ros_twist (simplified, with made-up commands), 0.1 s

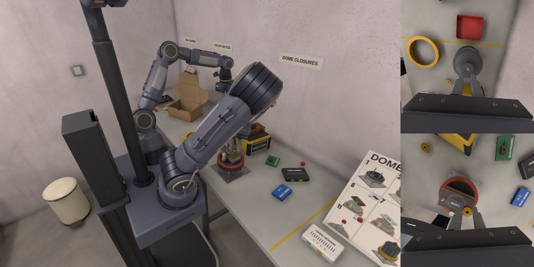R 371 -105 1011, 0 0 -100, 49 -87 0, 24. L 566 228 1069, 0 0 -100, 100 0 0, 16. Base. Camera -90 -644 1548, 40 74 -54, 86 -51 -7

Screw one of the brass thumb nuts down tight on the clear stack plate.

right_twist: {linear: {x: -0.004, y: -0.002, z: -0.015}, angular: {x: -0.02, y: -0.03, z: 0.00}}
right_gripper: {position: 0.001}
left_twist: {linear: {x: 0.000, y: 0.000, z: 0.000}, angular: {x: 0.00, y: 0.00, z: 0.00}}
left_gripper: {position: 0.016}
cmd_vel: {linear: {x: 0.000, y: 0.000}, angular: {z: 0.00}}
